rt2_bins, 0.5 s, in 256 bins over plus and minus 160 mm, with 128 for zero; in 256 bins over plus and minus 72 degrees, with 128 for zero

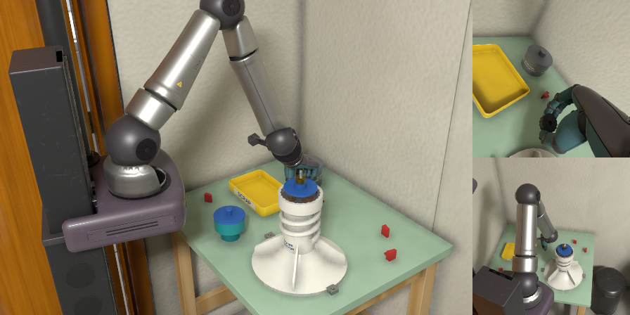R 497 133 766, -1 0 -100, 79 62 0, 25, tips 16 22 124, 23 62 125, 6 62 125, -10 43 56, -22 42 51. Base. Camera -4 -1044 1577, 24 84 -48, 96 -29 -4

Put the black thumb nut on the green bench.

0 140 138 64 128 128 75 228 128 128 128 128 128 128 128 128 128 128 128 128 128 128 128 128 128 128
